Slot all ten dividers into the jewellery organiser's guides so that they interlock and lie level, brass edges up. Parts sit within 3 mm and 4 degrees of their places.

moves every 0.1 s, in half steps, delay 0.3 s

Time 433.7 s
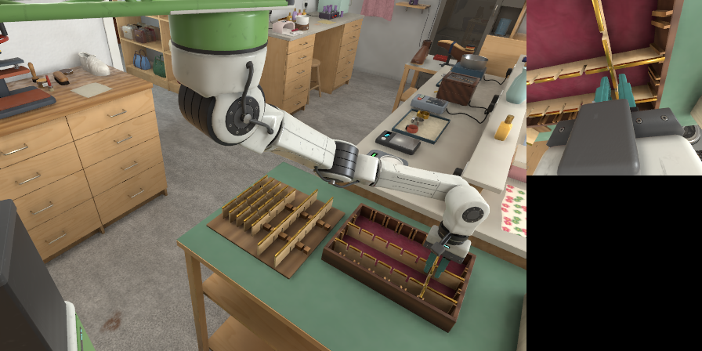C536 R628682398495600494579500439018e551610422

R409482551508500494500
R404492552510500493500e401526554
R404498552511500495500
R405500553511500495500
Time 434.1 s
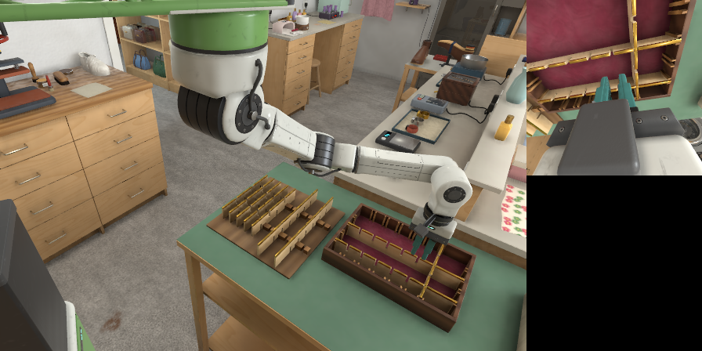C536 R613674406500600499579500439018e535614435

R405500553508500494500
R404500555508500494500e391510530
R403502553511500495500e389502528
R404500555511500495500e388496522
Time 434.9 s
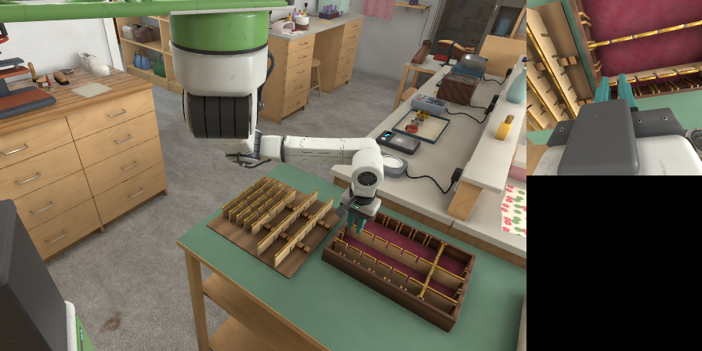C536 R571674430511598514579499439018e489619448

R405500553510500493500e382466494
R404498552508500494500
R404500552508500494500
R405508553509500496500
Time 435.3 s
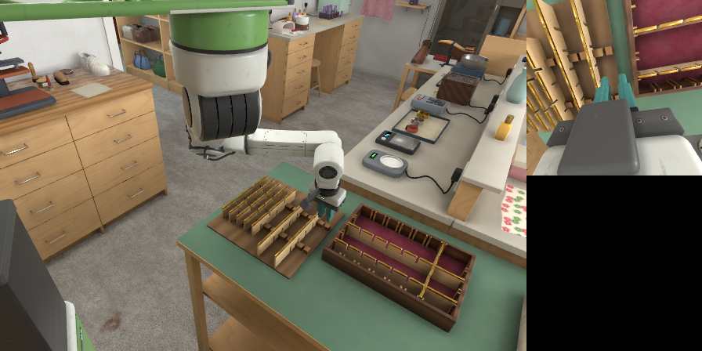C536 R553674439516597520579500439018e463613448

R405514553510500493500
R404516552510500493500
R417516545508500494500
R439514534506500495500
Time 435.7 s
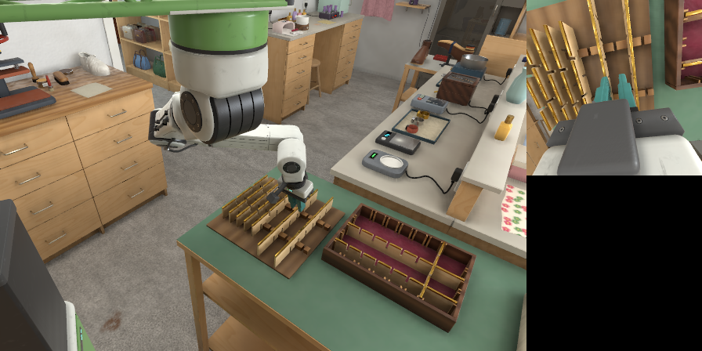C536 R531676452521594527579500439018e440604442

R461510521
hold
R497500502
hold
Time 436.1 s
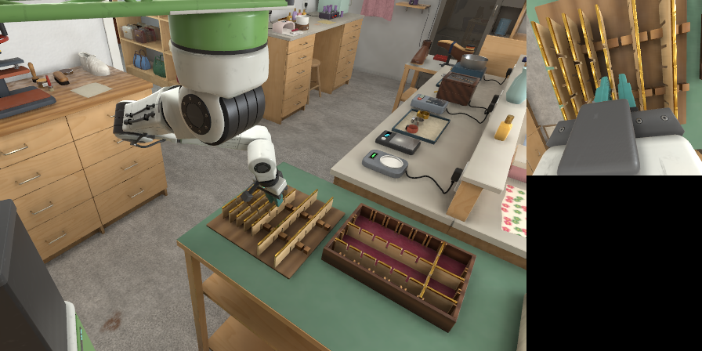C536 R519678458524592531579500439018e427597435

hold
R503516500
R503534500
R503544500
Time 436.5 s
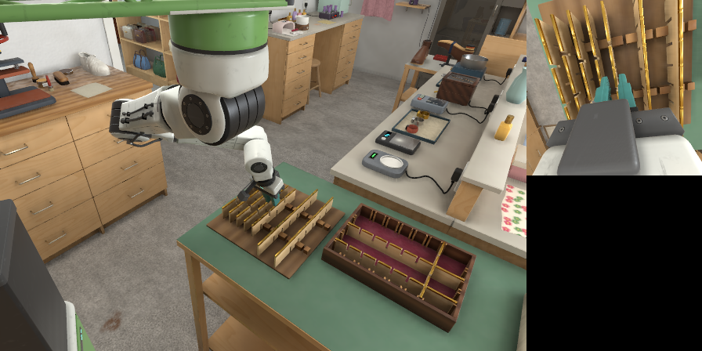C536 R519679459524592531579500439018e426597435

R500544500
R500534500
R500522500
R500512500
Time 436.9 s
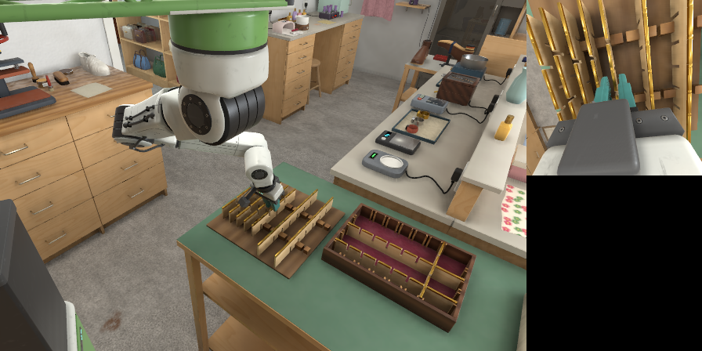C536 R519687459524592531579500439018e428601433

hold
hold
R499498498498500501482
hold
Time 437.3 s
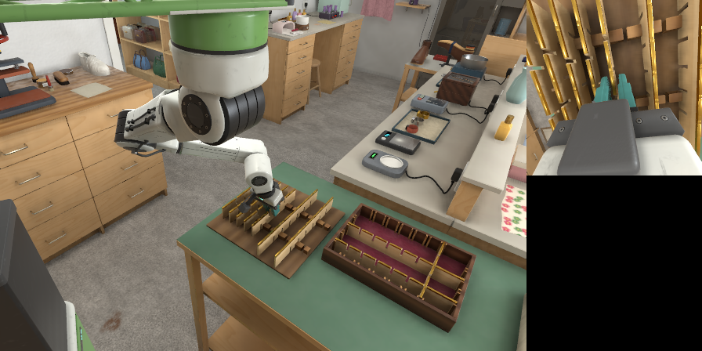C536 R519690459524592531579500439018e429603433

R500500500500500500500
hold
hold
R500498500
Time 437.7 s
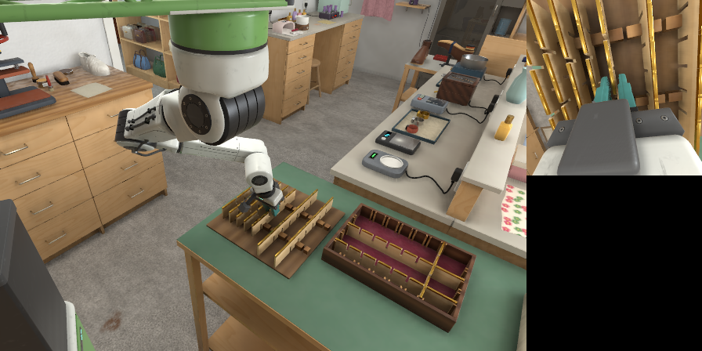C536 R519690459523592530579500439015e429603433

hold
hold
R500496500
R500476500e496484508
R500450500e492470513
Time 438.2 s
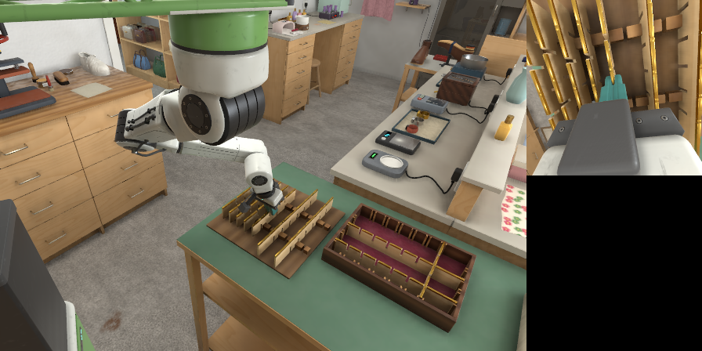C536 R519690459523592530579500439004e429603433

R502424499
R503410498
R517422490
R539444479
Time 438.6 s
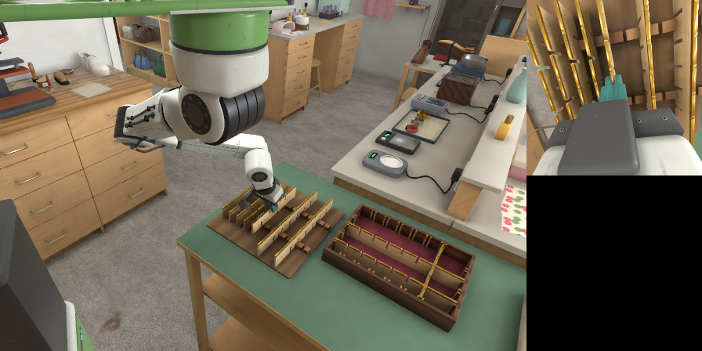C536 R519683459523592530580500439004e427597435

R566466465
R584478456
R594488452
R594496452
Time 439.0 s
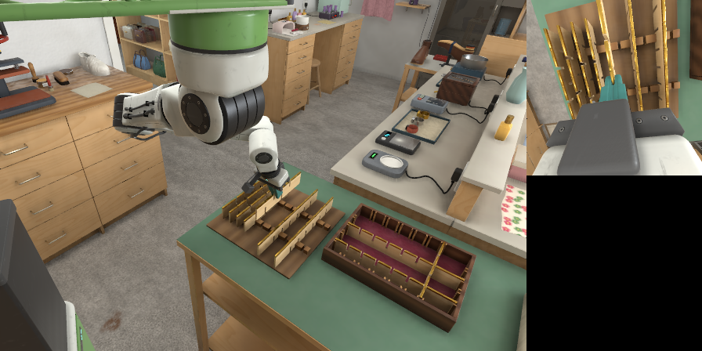C536 R525668456523592530579500439004e432597440

R593500451e605552526
R593500451e607548519
R593500451e609546511
R593500451e610544502
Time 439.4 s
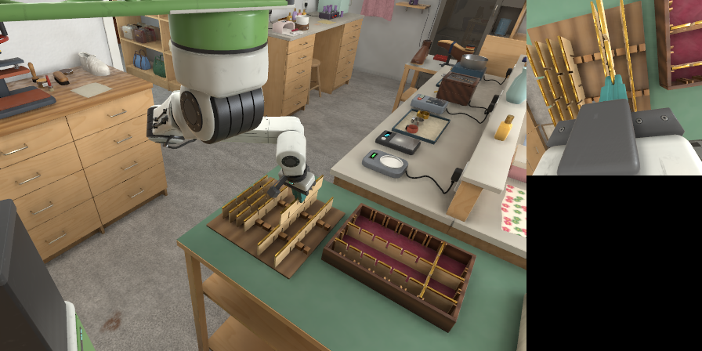C536 R544666446523592530579500439004e452608447

R593500451e611538497
R594498452502500499500e610532492
R593498451e608526486
R593498451e608520482
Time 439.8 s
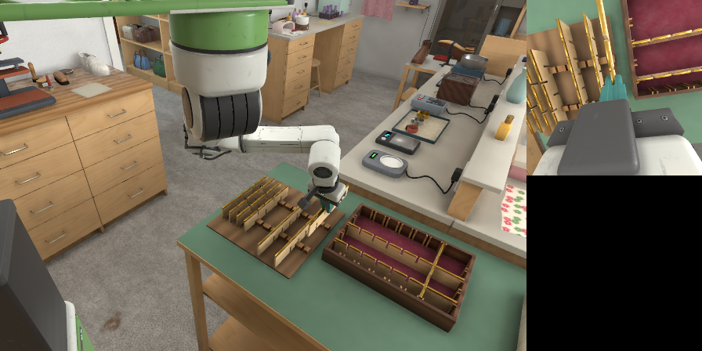C536 R564666435523593530579500439004e476617448

R593498451e605514478
R594500452500500497500e603508475
R593500451e601502472
R593500451e598496469
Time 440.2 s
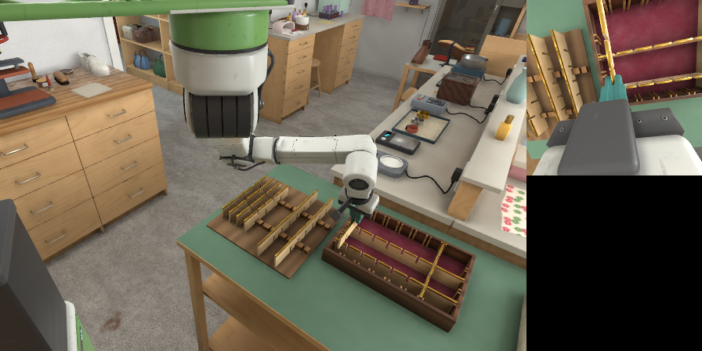C536 R584666425523592531579501439004e499622444

R594506452e596492465
R590512455e589490463
R578522461e574492462
R564528469e556494465
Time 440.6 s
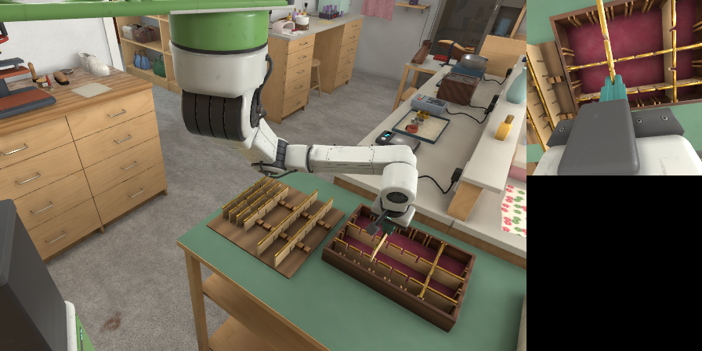C536 R603667414523592531580501440004e521621437

R542526480
R525518490
R510508497
hold
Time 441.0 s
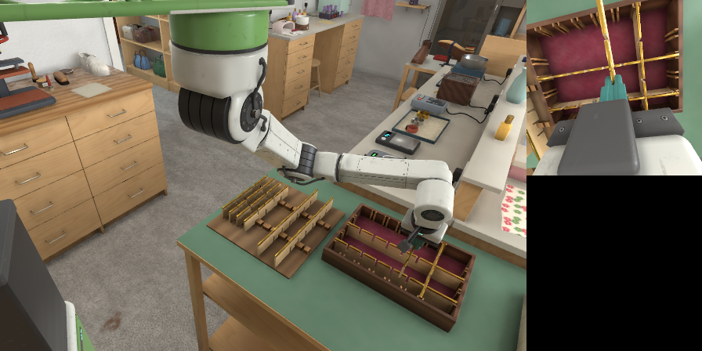C536 R618672406523592531580501440004e534620430

hold
hold
hold
hold
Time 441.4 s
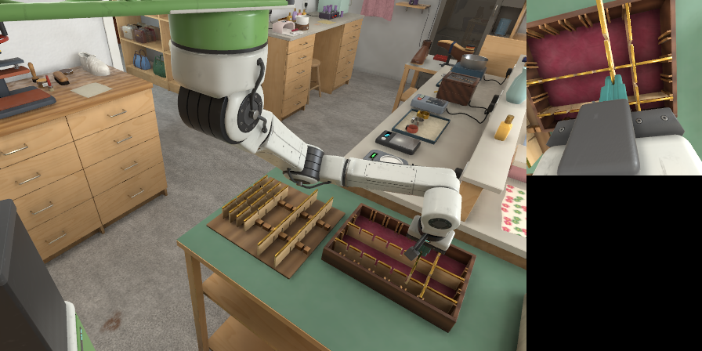C536 R621674405524592531580500439004e534620429

hold
R501498502
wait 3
R499510498503500498500
R498518497508500497500
R499520498508500497500
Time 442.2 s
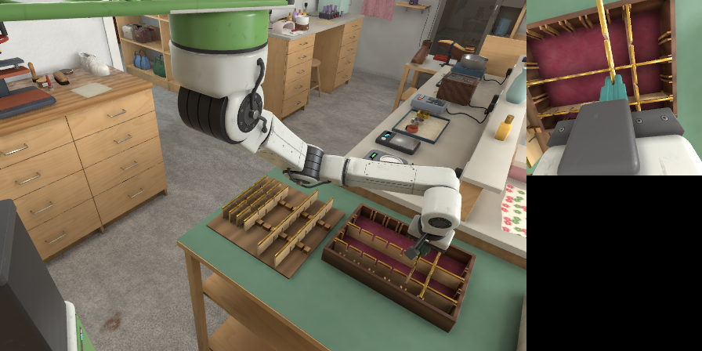C536 R621674406524592531580500439004e534620429

R500518500
R497514500
R495512496
R498512497497500502500
